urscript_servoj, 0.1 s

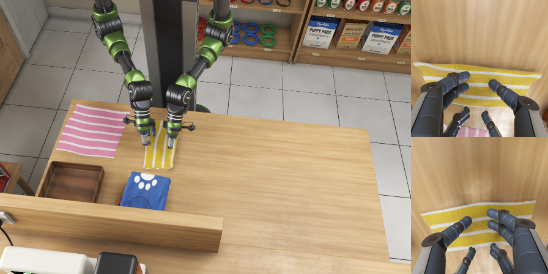R joints -33 -7 95 -19 -54 -138, 426 -12 41, -3 12 -99, -100 0 3, 27, tips 0 -22 145, 12 21 147, -12 21 147. L joints -22 -11 99 -11 -51 -151, 427 80 39, -3 -12 -99, 100 0 -3, 33, tips 0 25 145, 12 -25 147, -12 -26 146. Torso joints 727. Base. Camera 1273 261 1356, -56 -3 -83, -10 99 4
servoj([-0.5752, -0.1167, 1.6593, -0.3266, -0.9383, -2.4145]) # right
rq_move(201) # right
set_thumb([0.000, -0.022, 0.145]) # right
set_index([0.012, 0.021, 0.147]) # right
set_middle([-0.012, 0.021, 0.147]) # right
servoj([-0.3859, -0.1962, 1.7305, -0.1930, -0.8832, -2.6423]) # left
rq_move(188) # left
set_thumb([0.000, 0.025, 0.145]) # left
set_index([0.012, -0.025, 0.147]) # left
set_middle([-0.012, -0.026, 0.146]) # left
set_torso([0.727])
set_base([0.000, 0.000, 0.0000])

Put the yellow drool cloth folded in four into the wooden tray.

servoj([-0.5724, -0.1124, 1.6543, -0.3159, -0.9383, -2.4176]) # right
set_index([0.012, 0.022, 0.147]) # right
servoj([-0.3825, -0.1963, 1.7311, -0.1899, -0.8829, -2.6428]) # left
rq_move(196) # left
set_thumb([0.000, 0.021, 0.144]) # left
set_index([0.012, -0.022, 0.146]) # left
set_middle([-0.012, -0.024, 0.146]) # left
set_base([0.000, 0.000, -0.0001])
